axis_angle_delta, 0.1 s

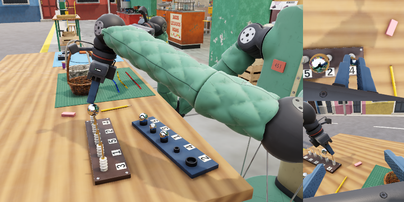R 673 -341 229, 89 43 -15, 45 -88 16, 110. L 868 -105 99, 32 -13 -94, -39 -92 0, 14. Camera 1005 622 373, -39 -84 -37, -91 42 -1

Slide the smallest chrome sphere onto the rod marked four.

right position: 0.0 0.0 0.0; rotation: -0.75 -0.66 0.06 0.1
left position: 0.0 0.0 -0.4; gripper: 0.0
